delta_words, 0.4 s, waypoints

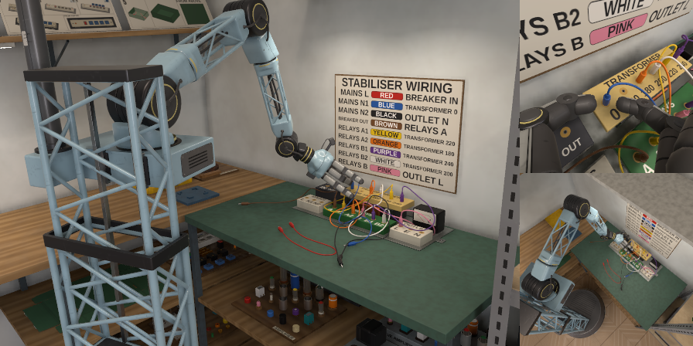R 306 557 1695, 83 56 4, 7 -4 -100, 26, tips 0 -25 158, 30 125 157, 0 23 160, -30 123 158. Camera 1505, -1 29 96, 100 5 0

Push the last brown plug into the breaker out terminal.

R left 68 up 48 away 38 tipleft 4 close 1t500500500i500500500m500500500r500503497
